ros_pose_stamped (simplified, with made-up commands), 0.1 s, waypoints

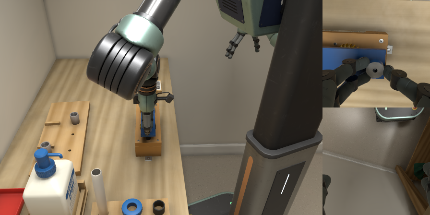R 395 -212 188, 0 0 -100, 0 100 0, 126, tips 0 -75 146, 12 74 147, -12 74 147. L 143 331 117, 1 0 -100, -94 35 -1, 16, tips 0 17 146, 12 -17 147, -12 -15 146. Base. Camera -568 579 751, 74 -31 -59, -38 -93 1
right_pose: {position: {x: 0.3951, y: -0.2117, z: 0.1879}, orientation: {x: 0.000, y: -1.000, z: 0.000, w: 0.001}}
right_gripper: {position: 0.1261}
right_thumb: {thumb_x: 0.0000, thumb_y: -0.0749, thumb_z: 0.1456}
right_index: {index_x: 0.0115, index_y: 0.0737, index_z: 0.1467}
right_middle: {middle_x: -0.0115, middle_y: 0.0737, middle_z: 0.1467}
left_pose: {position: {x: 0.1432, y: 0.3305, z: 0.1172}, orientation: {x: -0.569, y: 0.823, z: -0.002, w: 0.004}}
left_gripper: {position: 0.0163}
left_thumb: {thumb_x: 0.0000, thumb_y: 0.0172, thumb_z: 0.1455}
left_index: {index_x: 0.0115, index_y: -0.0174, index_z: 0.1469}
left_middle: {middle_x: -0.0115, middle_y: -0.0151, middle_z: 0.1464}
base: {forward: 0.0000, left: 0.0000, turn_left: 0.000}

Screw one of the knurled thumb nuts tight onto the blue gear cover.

right_pose: {position: {x: 0.3953, y: -0.2112, z: 0.1879}, orientation: {x: 0.000, y: -1.000, z: 0.000, w: 0.001}}
right_index: {index_x: 0.0115, index_y: 0.0736, index_z: 0.1468}
right_middle: {middle_x: -0.0115, middle_y: 0.0736, middle_z: 0.1468}
left_pose: {position: {x: 0.1438, y: 0.3319, z: 0.1164}, orientation: {x: -0.442, y: 0.897, z: 0.000, w: 0.003}}
left_gripper: {position: 0.0010}
left_thumb: {thumb_x: 0.0000, thumb_y: 0.0078, thumb_z: 0.1423}
left_index: {index_x: 0.0115, index_y: -0.0083, index_z: 0.1439}
left_middle: {middle_x: -0.0115, middle_y: -0.0100, middle_z: 0.1453}
base: {forward: -0.0001, left: 0.0001, turn_left: 0.000}
